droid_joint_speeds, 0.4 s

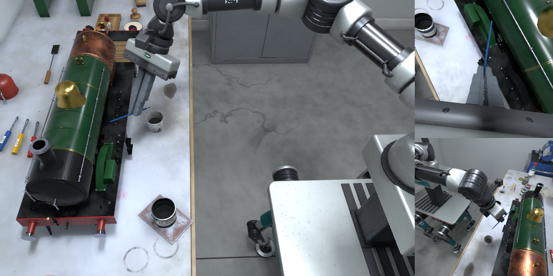R joints 63 80 84 67 124 -65 -58, 666 -209 169, 36 37 -85, 82 -57 10, 4. Torso joints 274. Camera 519 381 811, -4 -61 -79, -100 4 2

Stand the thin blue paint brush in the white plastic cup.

[0.33, 0.19, 0.07, 0.26, 0.07, 0.49, 0.30, 0.96, 0.000]
